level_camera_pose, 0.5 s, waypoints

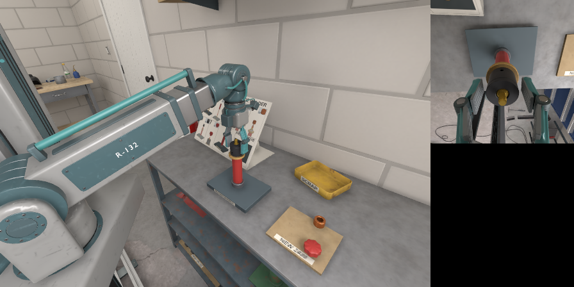R 42 345 568, 0 100 0, 67 0 -74, 58. Base. Camera 1336, -4 50 87, 100 9 0
R510586392500600500567500426058 B500500500

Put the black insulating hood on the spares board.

R510586392500600500567500426033
